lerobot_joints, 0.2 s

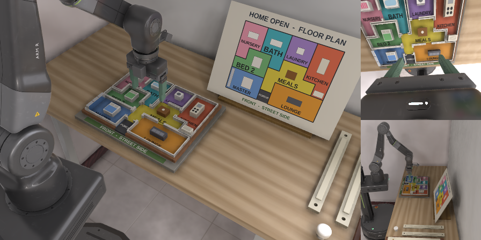R joints 11 27 105 0 49 0, 427 -135 163, 0 0 -100, -18 -98 0, 90. Torso joints 454. Base. Camera -255 -518 842, 64 26 -72, 39 -92 2
{"j1.pos": 10.5, "j2.pos": 26.6, "j3.pos": 104.6, "j4.pos": 0.0, "j5.pos": 48.8, "j6.pos": -0.2, "grip.pos": 82, "t1.pos": 453.8, "forward.pos": 0.0, "left.pos": 0.0, "turn_left.pos": 0.0}

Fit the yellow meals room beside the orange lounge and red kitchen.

{"j1.pos": 10.4, "j2.pos": 25.9, "j3.pos": 104.9, "j4.pos": -0.1, "j5.pos": 49.4, "j6.pos": 0.0, "grip.pos": 96, "t1.pos": 453.8, "forward.pos": -0.1, "left.pos": -0.1, "turn_left.pos": 0.0}
